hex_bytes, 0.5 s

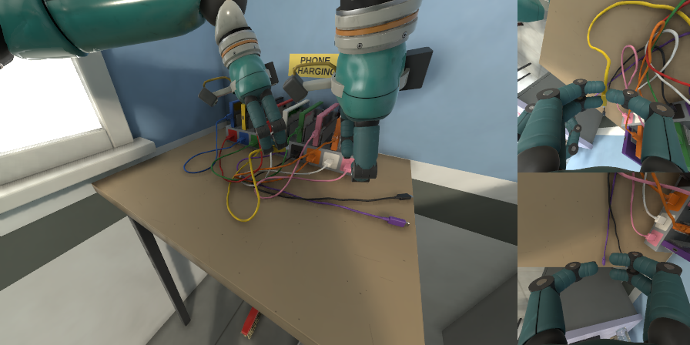R 136 131 230, 26 95 19, 25 -26 93, 14, tips 0 -16 129, 12 15 130, -12 15 130. L 26 144 296, 33 90 -28, -9 32 94, 1, tips 0 11 129, 12 -6 130, -12 -8 130. Base. Head 29 32. Camera 252, 0 53 85, 100 0 0

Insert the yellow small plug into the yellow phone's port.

63D7B982EB389BFAF0E2E800800800800800800800800800BA37BD75C53381C298FFF800800800800800800800800800800800800800800
